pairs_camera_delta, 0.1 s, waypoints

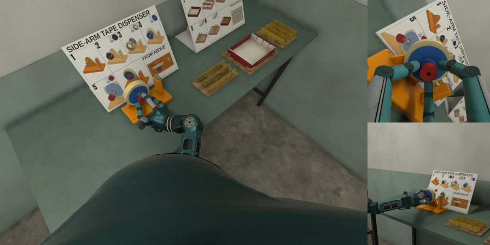R -165 -93 729, -65 -67 36, 66 -73 -17, 39, tips 0 -28 152, 24 14 152, -24 14 152. Base. Camera 706, 0 -48 -88

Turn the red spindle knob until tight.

position x=+0 y=+1 z=+0 rotation rx=+24.5 ry=+25.8 rz=-13.6 grip=-1 thumb thumb_x=+0 thumb_y=+0 thumb_z=+0 index index_x=-1 index_y=+0 index_z=-1 middle middle_x=+1 middle_y=+0 middle_z=-1 | base forward=+0 left=+0 turn_left=+0.0
